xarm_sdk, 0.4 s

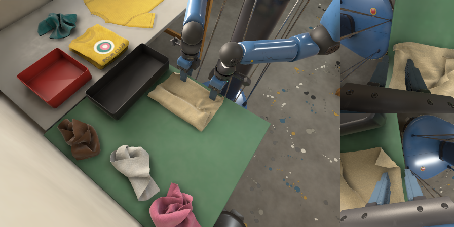R 273 -116 815, 2 0 -100, -100 0 -2, 32. L 276 37 814, 2 0 -100, 100 0 2, 35. Base. Camera 763 158 1503, -38 -28 -88, -60 80 1
right.set_servo_cartesian([272.9, -115.7, 815.1, -178.7, 0.0, -89.9])
right.set_gripper_position(290)
left.set_servo_cartesian([275.7, 36.6, 814.3, 178.8, -0.1, 90.2])
left.set_gripper_position(321)
base.move(0.0, 0.0, 0.0)

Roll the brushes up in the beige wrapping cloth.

right.set_servo_cartesian([273.0, -115.6, 809.5, -178.6, 0.0, -89.8])
left.set_servo_cartesian([275.9, 36.6, 810.4, 179.0, 0.0, 90.2])
base.move(0.2, 0.0, 0.0)
